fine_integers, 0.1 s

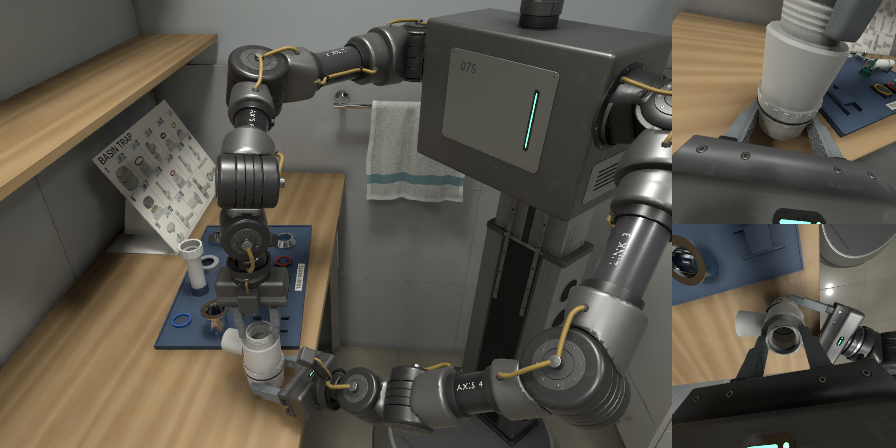R 582 -69 128, 0 0 -100, -80 60 0, 46. L 577 -58 21, 38 -87 -32, -92 -40 0, 65. Base. Camera 815 502 729, -48 -69 -54, -81 58 -2
58240,-6938,12779,-14029,28103,79,4612,57739,-5838,2093,17905,-11735,12797,6452,0,0,0

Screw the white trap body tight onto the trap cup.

58259,-6936,12759,-11141,29364,79,3622,57779,-5807,2079,17918,-11704,12782,5474,-1,0,-1
